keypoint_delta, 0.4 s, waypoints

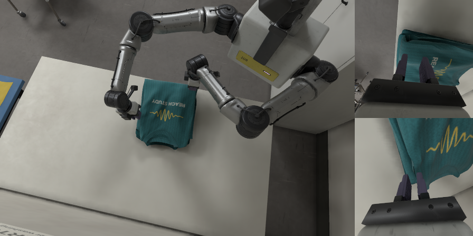R -163 1009 372, 35 94 -5, 93 -35 -13, 16. L 112 972 522, 0 100 0, -15 0 -99, 30. Base. Camera 1138, 3 94 34, 100 -3 0

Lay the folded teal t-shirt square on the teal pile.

R572457543414504514419529513 L500500500 B500500500
